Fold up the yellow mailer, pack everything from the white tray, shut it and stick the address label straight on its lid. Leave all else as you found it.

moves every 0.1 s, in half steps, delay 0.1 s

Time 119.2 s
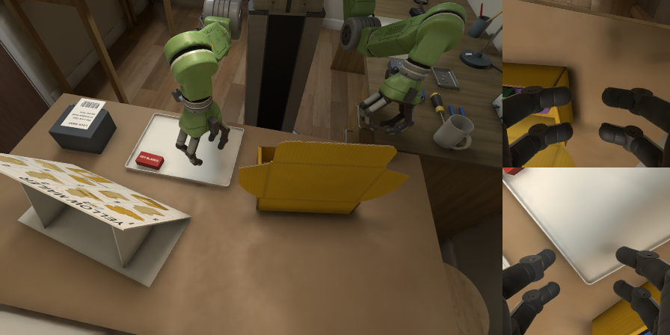C555 R474635354501600500563499577056t518464647i518536647m482535647r482465646e486590428 L592628371482595475598517494024t518520630i518480630m482481630r482520631e591608452

R393512518499464502500
R393512518499464502500
R393512518499462502500
R393512518499462502500
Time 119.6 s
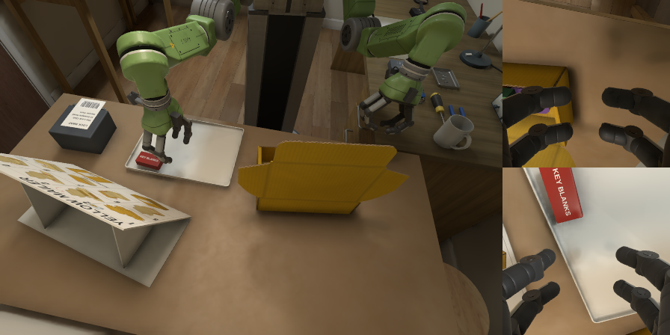C555 R451638358501600500541500591056t518464647i518536647m482535647r482465646e479590428 L592628371482595475598517494024t518520630i518480630m482481630r482520631e591608452

R400510516499466502500
R436506510499478502500
hold
hold
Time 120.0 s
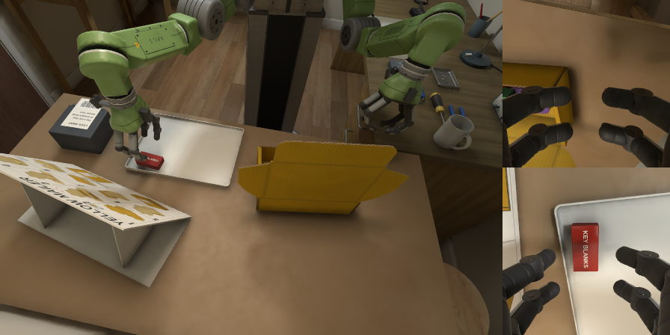C555 R437640360501600500525500597056t518464647i518536647m482535647r482465646e473589427 L592628371482595475598516494024t518520630i518480630m482481630r482520631e591608452

hold
hold
hold
hold
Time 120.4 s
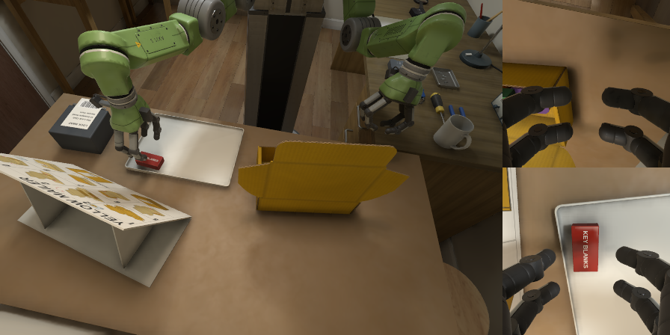C555 R438640360500600500525500597056t518464647i518536647m482535647r482465646e474589427 L592629371482595475598517494024t518520630i518480630m482481630r482520631e591608452

R501500503
hold
hold
hold
R501532503t500502500i500497500m500497500r500502500
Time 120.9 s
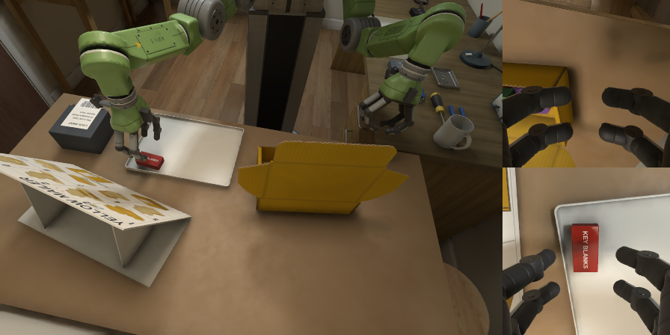C555 R438640360500600500525500597056t518464647i518536647m482535647r482465646e474589427 L592629371482595475598517494024t518520630i518480630m482481630r482520631e591608452

R501564504t500507499i500490499m500490499r500509499
R503576505t500503499i500497499m500497499r500503500
R501560504t501500500i500501500m500501500r500500501
R501534503r500497501
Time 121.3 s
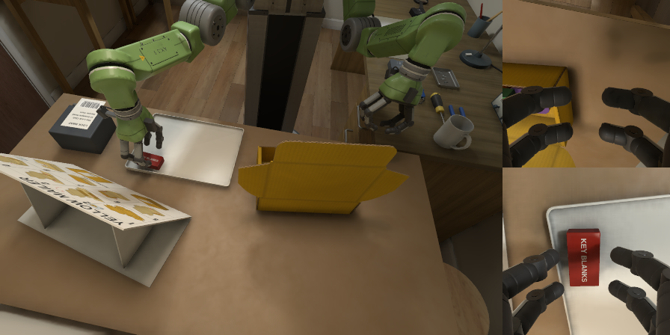C555 R438652360500600500525499597046t518468646i518530646m482530646r482469646e474595428 L592629371482595475598517494024t518520630i518480630m482481630r482520631e591608452

hold
hold
Rt500503500i500497500m500497500r500503500
Rt500505500i500495500m500495500r500505500
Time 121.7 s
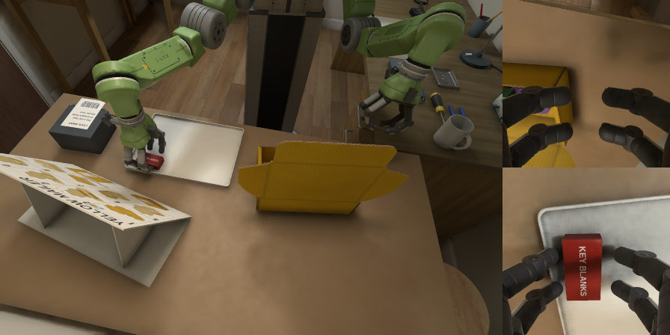C555 R438654360500600500525500597051t519467647i518533647m482533647r482467647e474596428 L592629371482595475598517494024t518520630i518480630m482481630r482520631e591608452

Rm500495500r500505500
Rt500505500i500495500m500495500r500505500
Rt500505500i500495500m500495500r500505500
Rt500505500i500495500m500495500r500506500
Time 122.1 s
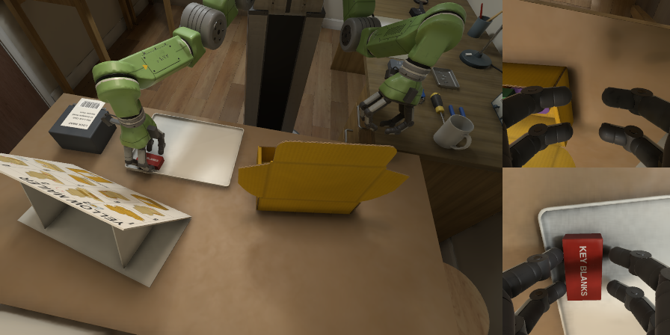C555 R438654360500600500525500597039t519473647i518528647m482527647r482473647e474596428 L592629371482595475598517494024t518520630i518480630m482481630r482520631e591608452

Rt500505500i500495500m500495500r500506500
Rt499500500i500499500m500499500r500501500
Rt500505498i500493498m500492498r500508497
Rt500511496i500485495m500484494r500516494
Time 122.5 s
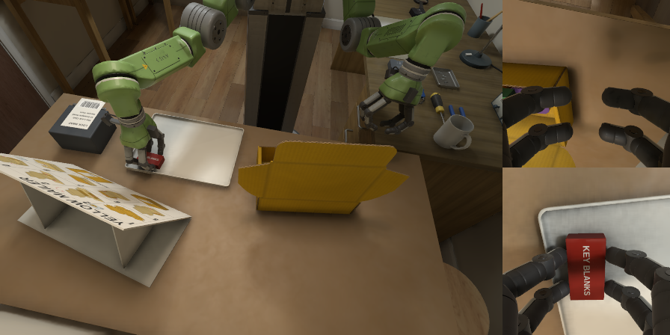C555 R438654360500600500525500597033t518476647i518525647m482525647r482476647e474596428 L592629371482595475598517494024t518520630i518480630m482481630r482520631e591608452

R501494503t500515495i500479493m500478492r500521492
R499460502
R499428502m500480493
R499440502
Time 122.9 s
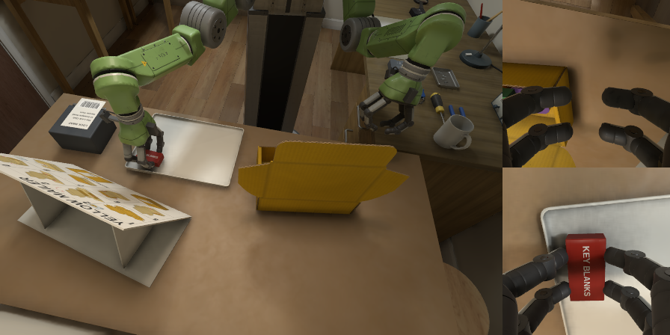C555 R438648360500600500525500597031t519477646i518524646m482523646r482477646e474593428 L592629371482595475598516494024t518520630i518480630m482481630r482520631e591608452

R501474503
hold
hold
R544488495500516500500
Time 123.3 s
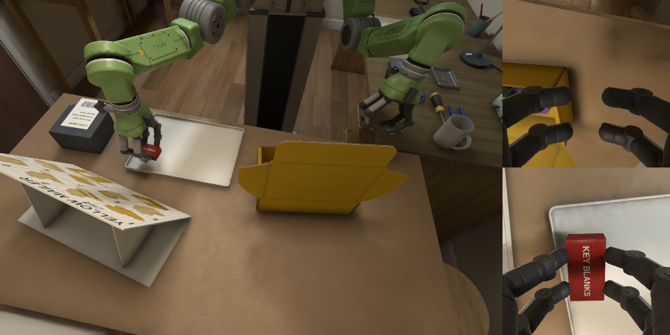C555 R438645360500600500525500597031t519477646i518524646m482524646r482477646e474592428 L592629371482595475598517494024t518520630i518480630m482481630r482520631e591608452

R588478489500530500500
R610474486500536500500
R611474488500538500500
R610476486500538500500
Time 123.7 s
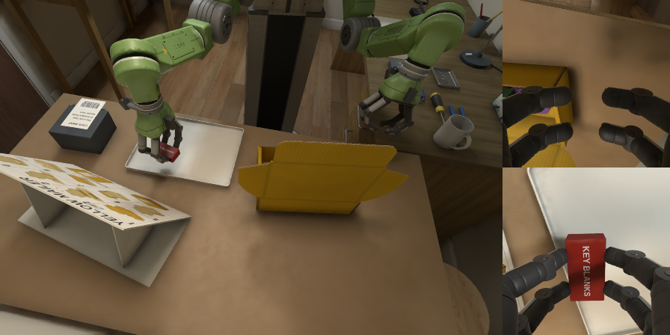C555 R457640357500600500547501588031t519477646i518524646m482524646r482477646e481593429 L592629371482595475598516494024t518520630i518480630m482481630r482520631e591608452

R608476485501538498500e532496498
R607476487501538498500e530492493
R607476487501538498500
R607478487501536498500
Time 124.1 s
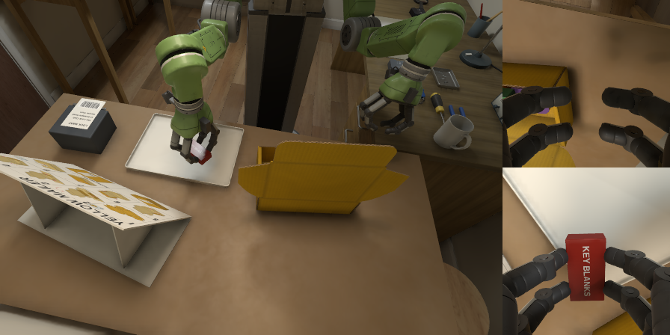C555 R479636354499600500569501572031t519477646i518524646m482524646r482477646e488592429 L592629371483595475598516494024t518520630i518480630m482481630r482520631e591608452

R610480486501536498500
R609486488500534500500
R609492489500532500500
R607494489499532497500e537498478
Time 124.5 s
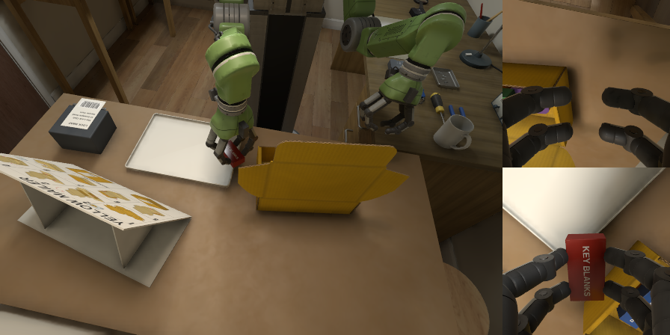C555 R502633351499600500585501553031t519477646i518524646m482524646r482477646e495593424 L592629371482595475598516494024t518520630i518480630m482481630r482520631e591608452

R609496489499532497500e537494478
R609498489499530497500
R609498489499530497500
R609496489498532499500
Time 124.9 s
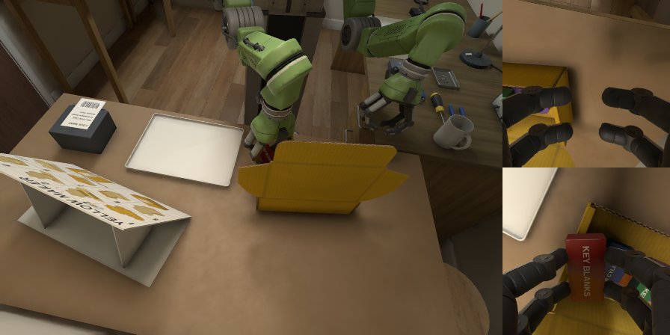C555 R524633349500600500594500533031t519477646i518524646m482524646r482477646e503592419 L592629371482595475598516494024t518520630i518480630m482481630r482520631e591608452

R609498489498532499500
R609498489499530497500
R607500489499530497500
R596510489499528497500
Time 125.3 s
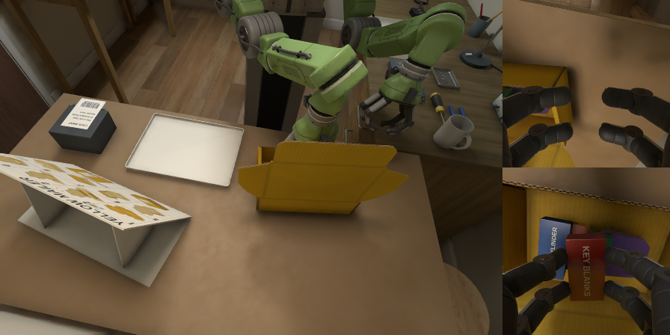C555 R547633346499600500599501511031t519477646i518524646m482524646r482477646e514592412 L592629371482595475598516494024t518520630i518480630m482481630r482520631e591608452

R581524491499524497500
R553552492499516497500
R527572494499508497500
R508566496
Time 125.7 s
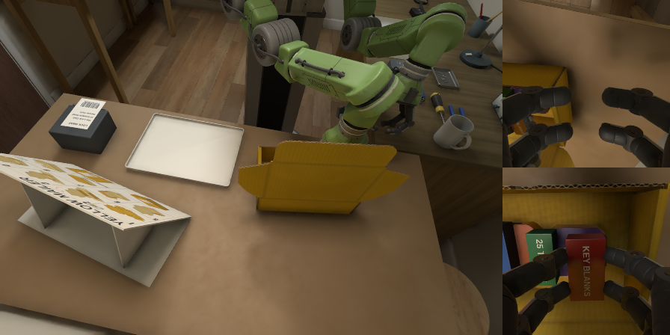C555 R560643344499600501600501498031t519477646i518524646m482524646r482477646e521595409 L593629371482595475598517494024t518520630i518480630m482481630r482520631e591608452

R499540497t500510497i500485495m500485495r500515495
R496518501t500503499i500495499m500495499r500505499
Rt500499500i500501500m500501500r500499500
Rt500499500i500501500m500501500r500499500
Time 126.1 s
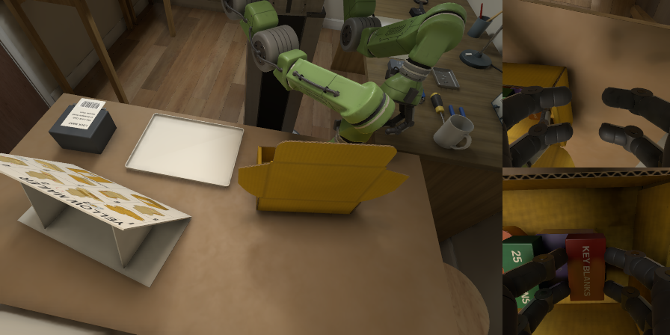C555 R560648344500600500600500498033t519476646i518525646m482525647r482476647e521598409 L592629371482595475598517494024t518520630i518480630m482481630r482520631e591608452

Rt500498500i500502500m500502500r500499500
Rt500498500i500502500m500502500r500498500
Rt500496500i500504500m500504500r500496500
Ri500503500m500503500
hold
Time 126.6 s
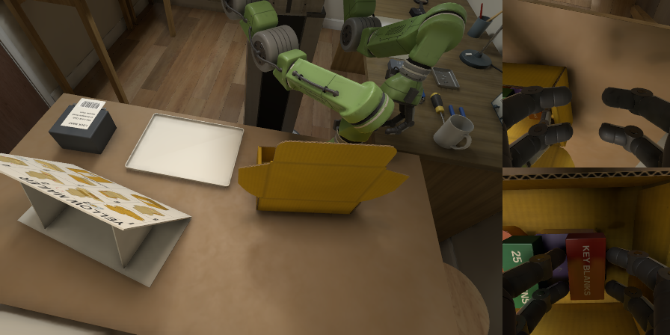C555 R560648344500600500600500498040t519472647i518528647m482528647r482473647e521598409 L592629371482595475598517494024t518520630i518480630m482481630r482520631e591608452

hold
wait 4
R495498503
hold
hold
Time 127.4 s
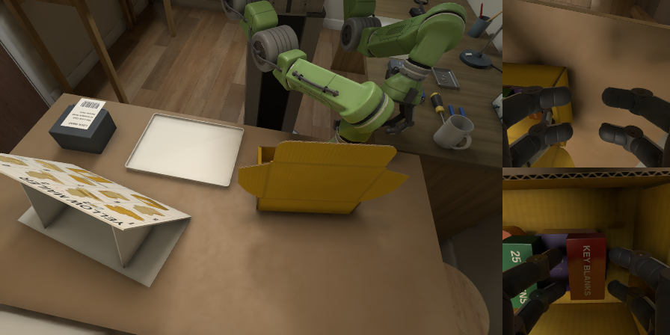C555 R560648344500600500600500498043t519471647i518529647m482529647r482471647e520598409 L592629371482595475598517494024t518520630i518480630m482481630r482520631e591608452

hold
R489462503498498499500 L480472485494524487500t500502501i500497501m500497501r500503500
R475426505496492499500t500503500i500497500m500497500r500503500 L462446469487550475500t500503501
R448420504493482496500t500505500i500495500m500495500r500505500 L450432460483562467500i500497500m500497500
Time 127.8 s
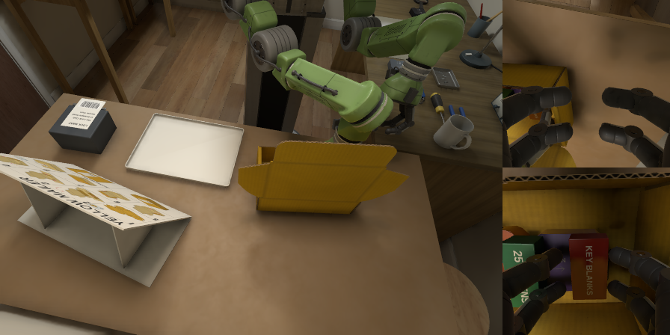C555 R558644344500600499600500499043t519471647i518529647m482529647r482471647e519596410 L590625369485595474598511483026t518521631i518479631m482479631r482521631e591605449

R422440508491474495500t500505500i500495500m500495500r500505500 L449432462483562467500
R400456509489468494500t500501500i500498500m500498500r500502500 L449432462483562467500
R392462509490462492500t500506499i500491498m500491498r500509498 L452432461483562469500
R387466509490460492500t500501500i500498500m500498500r500501500 L454434462483562469500
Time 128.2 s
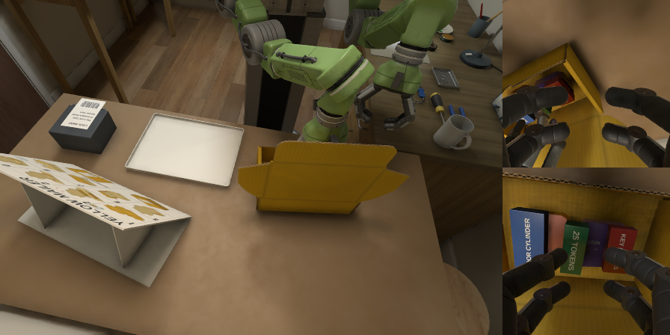C555 R542632345506600492598496519033t519476647i518525647m482525647r482476647e508597417 L581612360494595468580485442030t518523631i518477630m482477631r482523631e588596442

R387466509487462494500t500505499i500494499m500494499r500506499 L454432462481560468500e479472462
R387468509487462494500t500499501i500502501m500502501r500497501e466500520 L454432462481560468500e476478458
R387468509487460494500e473504510 L454432462483560469500e475480456
R388468507488460492500e469506505 L454438460485560470500e475476456
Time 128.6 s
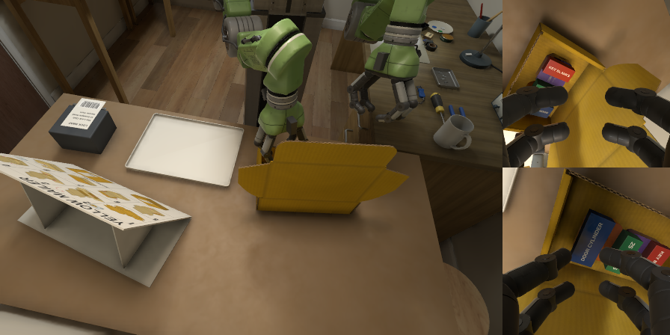C555 R520625346514598487589493545026t519479646i518521646m482521646r482479646e497599423 L571598352499591458543463418030t518523631i518477630m482477630r482523631e583590434

R391466506488460492500t500499500m500502500e472504503 L454440453488558471500e475466454
R403464500486458491500i500501500 L459452440501546479500
R421462491487456489500 L463468427515532486500
R453464476489456490500 L469486422527516494500
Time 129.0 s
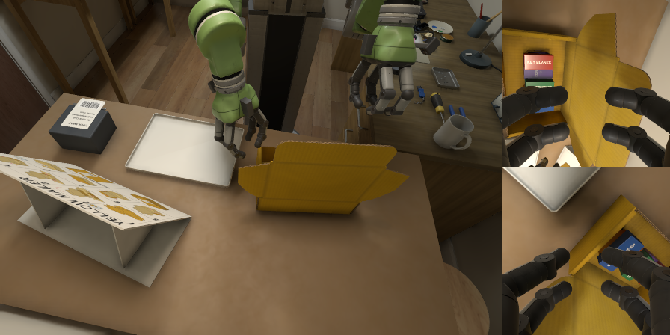C555 R500618347525595483571494570029t519477647i518523647m482523647r482477647e487597423 L562587340499590456503456410030t518523631i518477630m482477630r482523631e578579421

R480464464489456490500 L475494422532506498500
R497462459489454488500 L483502429534500500500
R504456451488448486500 L493518458527500502500
R508448444486442485500 L500534487520498502500
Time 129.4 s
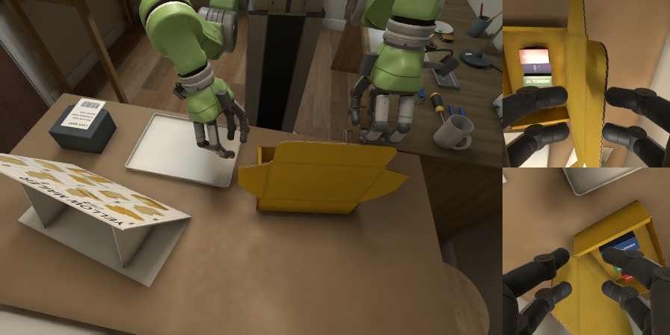C555 R496611339539591487545494589030t519477647i518523647m482523646r482477647e483588413 L557587325500598479498479402030t518523631i518477630m482477630r482523631e574563403

R510444438484438484500e488462454 L504546501516498501500e503488484
R511446442484442484500e487478451 L503540503515500501500t500495500i500503500m500503500r500496500e503488484
R507466465491462489500 L503524503510500501500t500493500i500505500m500505500r500495500
Lr500495500
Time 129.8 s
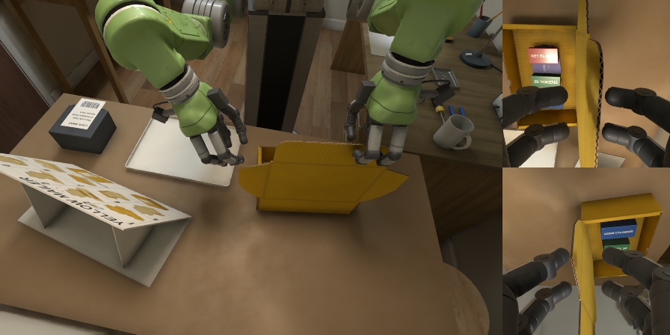C555 R498601327552585496505502600030t519477647i518523647m482523646r482477647e479576399 L557595325500600491498491400026t518520631i518478630m482478630r482521631e575561401

Li500505500m500505500r500495500
L503498505t500498500i500505500m500505500r500495500
R503496505 Li500505500m500505500r500495500
Lt500497500i500505500m500505500r500495500
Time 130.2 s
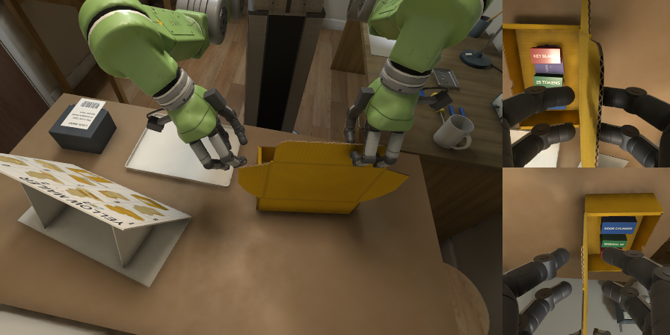C555 R498600326553585498502502600030t519477647i518523647m482523646r482477647e479575398 L557596325500600492498492400015t518516631i518484630m482485631r482515631e575561401

Lt500497500i500505500m500505500r500495500
Lt500496499i500505500m500505500r500495499
Lt500496499i500505500m500505500r500495499
Lt500496500i500505500m500505500r500495500
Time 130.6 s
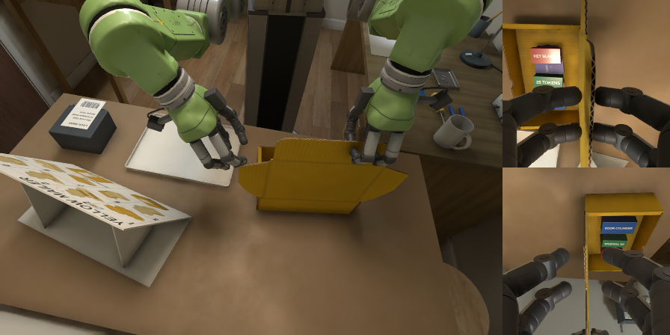C555 R498600326553585498502502600030t519477647i518523647m482523646r482477647e479575398 L557596325500600492498492400006t518512631i518490631m482490631r482510631e575561401

Lt500496500i500505500m500505500r500498500
Lt500496500i500501500m500500499r500501500
Lt500498498i500504497m500504497r500495497
Lt500494495i500511492m500511492r500487492
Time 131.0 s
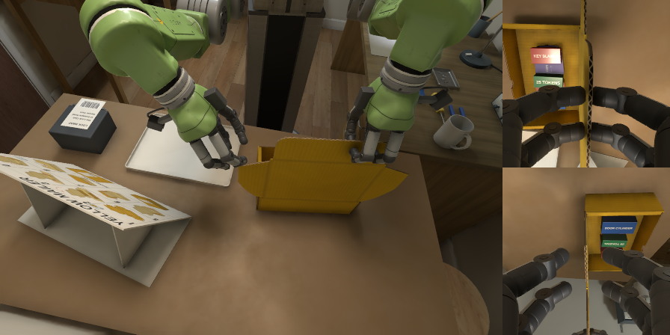C555 R498600326553585497502502600030t519477647i518523647m482523646r482477647e479575398 L557596325500600492498492400000t518508631i518492631m482492631r482509631e575561401

Lt500491492i500517488m500518488r500482488
Lt500490493i500518488m500518488r500482488
hold
hold
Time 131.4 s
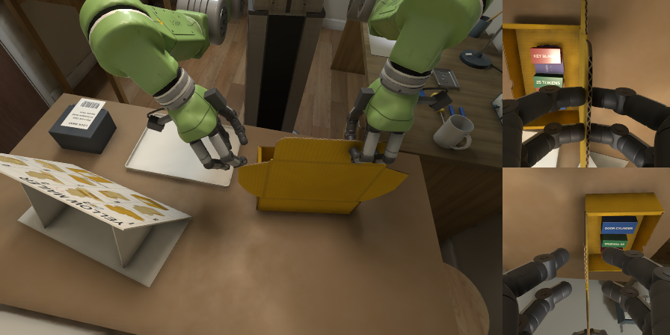C555 R498600326553585498502502600030t519477647i518523647m482523646r482477647e479575398 L557596325499600492498492400000t519507630i518493630m482493630r482508630e575561401

Li500517488
hold
R503498505 L501496503
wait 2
R503496503 L503496503496500501500
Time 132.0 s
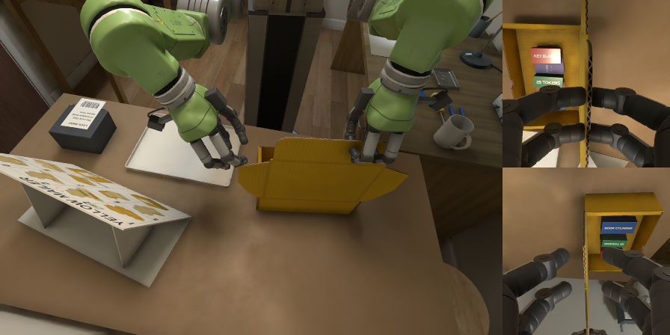C555 R498600326553585497502502600030t519477647i518523647m482523646r482477647e479575399 L557596325500600492498492400000t519507630i518493630m482493630r482508630e575561401

L502498513477500499500
L503500524456500500500
L502506532441500500500
L503508530434500502500
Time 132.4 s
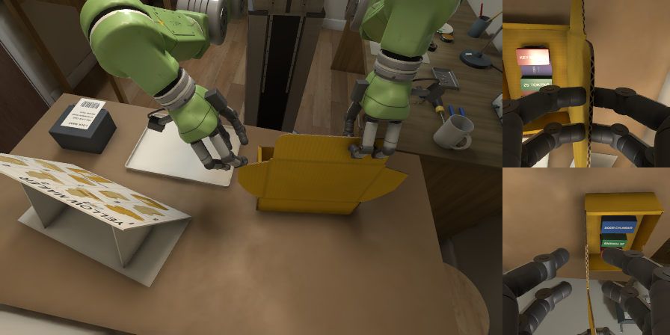C555 R498600326553585498502502600030t519477647i518523647m482523646r482477647e479575398 L557596327499594467498467406000t519508630i518493630m482493630r482508630e576576413

L503514528428500502500
L503522524424500500500
L503530522422500500500
R502500501 L504536520422500502500
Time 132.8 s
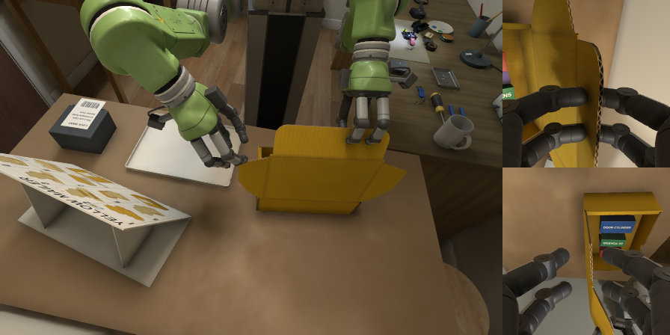C555 R498600326553585498502502600030t519477647i518523647m482523646r482477647e479575398 L557598332499565424498424435000t519509631i518494630m482494630r482509631e580603437

L503542516422500502500t500488492i500516489m500516490r500480487
L505546510422498502500
L504546506426500501500
L504548501434500502500
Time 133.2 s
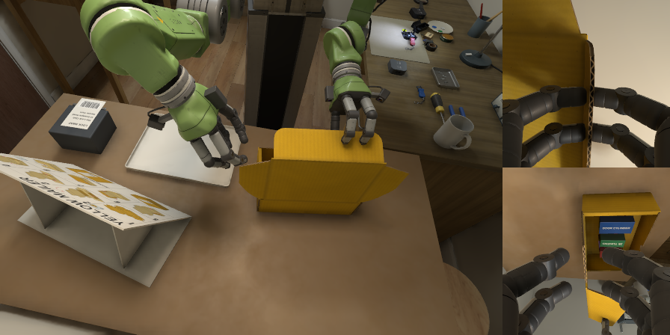C555 R498600326553585498502502600030t519477647i518523647m482523646r482477647e479575398 L558603333500518402500402482000t519508630i518494630m482494630r482508630e589619460

L499550496449502500500
L496550486466504500500
L497544484481502500500
L497534491
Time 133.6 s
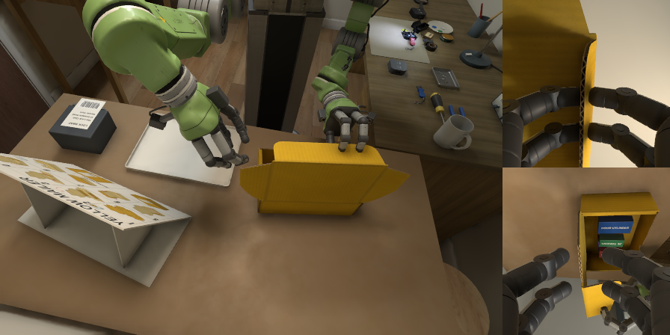C555 R499600327553585497502502600030t519477647i518523647m482523646r482477647e479575398 L558608331498489401501401511000t519509630i518493631m482493631r482509631e590625463

L497516501506500500500t500489493i500517488m500518487r500480486
L498494512520500498500
L497486516521500499500t500494496i500509494m500510494r500489494
L496494511t500501500i500500501m500500501r500499500
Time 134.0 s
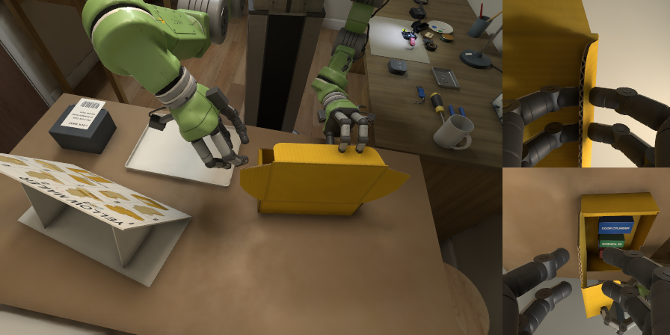C555 R498600326553585498502502600030t519477647i518523647m482523646r482477647e479575398 L558606333499496400500400504000t519508630i518494630m482494631r482509631e591623464

Li500498501m500498501r500501500
Lt500502500i500497500m500497500r500502500
Lt500502500i500497500m500497500r500502500
Lt500503500i500496500m500496500r500502500
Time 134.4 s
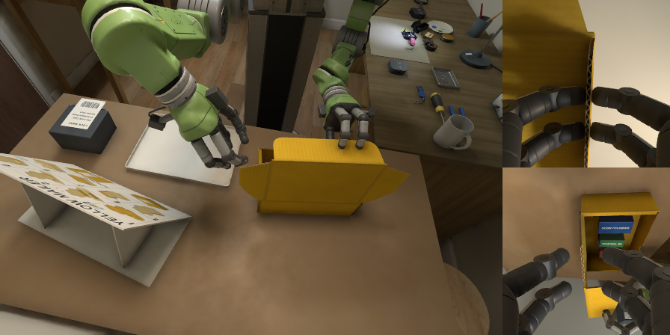C555 R498600326553585498502502600030t519477647i518523647m482523646r482477647e479575398 L557606333498498400500400502004t519512631i518492631m482492631r482512632e591623464

L501504503t500509501i500490500m500490500r500508499
Lt500514499i500486499m500486499r500513498
Lt500514499r500513497
Lt500511499i500493500r500509497
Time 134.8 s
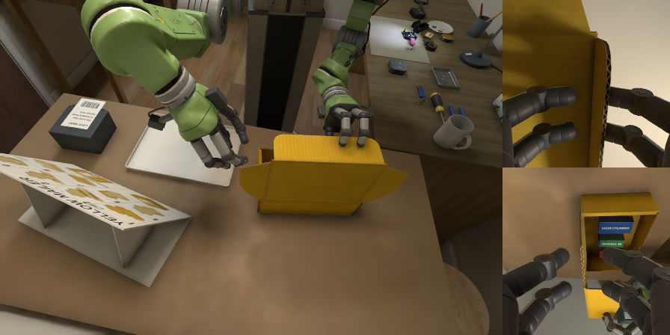C555 R498600326553585497502502600030t519477647i518523647m482523646r482477647e479575398 L557607333498498400500400502030t519525630i518480630m482480631r482525631e591623464

Lt500501500
Lt500502500r500502500
Lt500495500r500501501
Lt500501502i500505498m500506498r500496500
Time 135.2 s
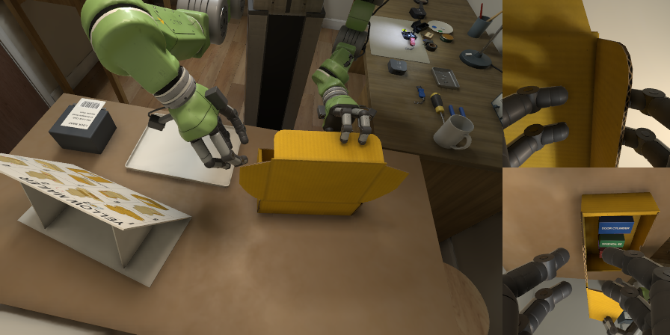C555 R498600326553585498502502600030t519477647i518523647m482523646r482477647e479575398 L557607333498498400500400502036t519529630i518477631m482477631r482530630e591623464

Lt500496500i500513494m500513494r500488496
Lt500491498i500518491m500518491r500481493
L505488518504500501500t500492497i500513493m500513493r500484493
L509466549508500501500t500498500i500489505m500489505r500501503
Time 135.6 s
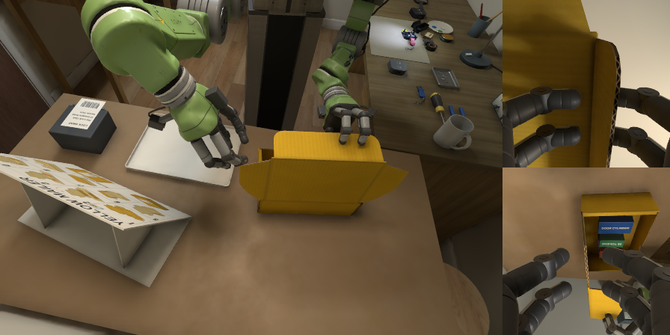C555 R498600326553585498502502600030t519477647i518523647m482523646r482477647e479575398 L557606334499499400501400501012t519521629i518493623m482493623r482516625e591622465

L526454563521500499500r500508506
L544462552539500498500r500510507
L558476536555500499500r500505503
L564486523566500498500r500501500
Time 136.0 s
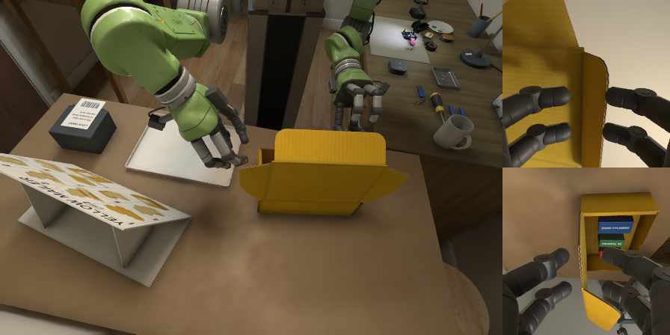C555 R498600326553585497502502600030t519477647i518523647m482523646r482477647e479575398 L566600344499524403500403476029t519523631i518478630m482478630r482525632e593616471

L566490516572502498500r500499499
L568492512574502499500r500498499
L566492503573502501500
L565494488571504507500
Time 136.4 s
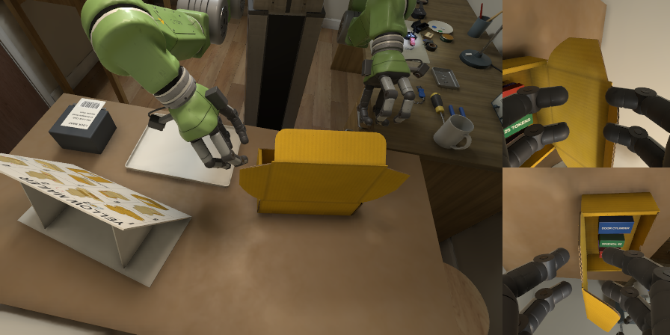C555 R498600326553585498502502600030t519477647i518523647m482523646r482477647e479575398 L579600347497568427499427432030t519523631i518477630m482477631r482523631e589605454

L561494469567508514500
L555494455561510520500e528416351
L545496445556510523500
L535500440552510528500
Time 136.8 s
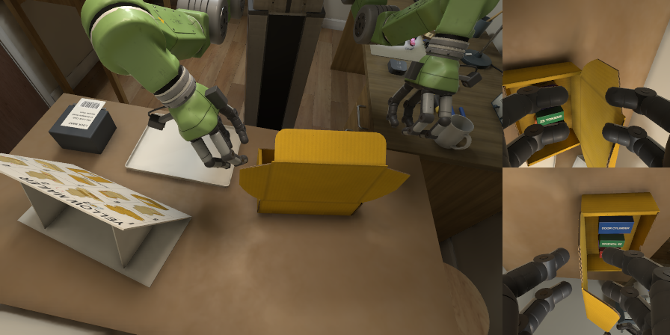C555 R498600326553585497502502600030t519477647i518523647m482523646r482477647e479575398 L589600339483591463500462407030t519523631i518477630m482477631r482523631e593587426

L524506440548510533500
L505512439543510543500
L489520437538508552500
L485518457526506542500
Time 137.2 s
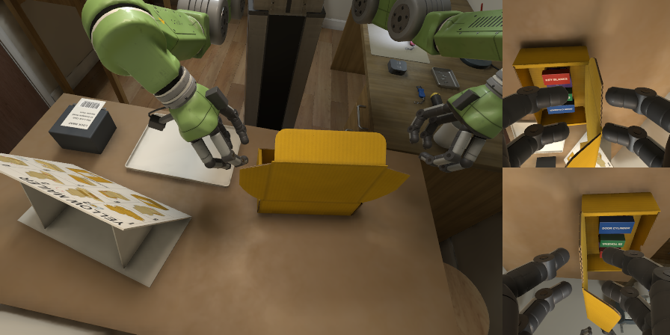C555 R498600326553585497502502600030t519477647i518523647m482523646r482477647e479575399 L590602327455589495498494400030t519523631i518477630m482477631r482523631e603570402

L491510482
hold
hold
hold
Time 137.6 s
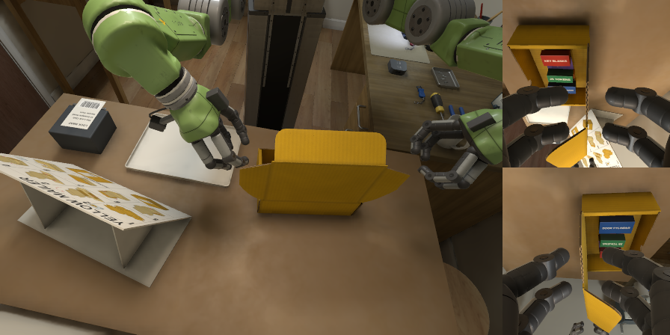C555 R499600326553585497502502600030t519477647i518523647m482523646r482477647e479575399 L589603324447585500498499400030t519523631i518477630m482477631r482523631e605568398

hold
hold
L498504499
hold
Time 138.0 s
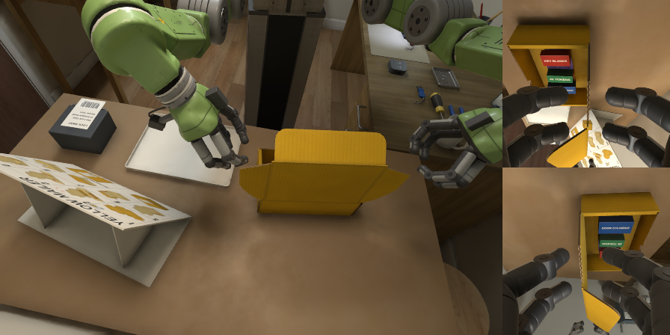C555 R499600326553585498502502600030t519477647i518523647m482523646r482477647e479575398 L589604324447585500498498400030t519523631i518477630m482477631r482523631e605569398

hold
hold
R512518502e507512498 L488518504e501502496
R525538500498498499500e507510498 L478536503499498502500e489534503
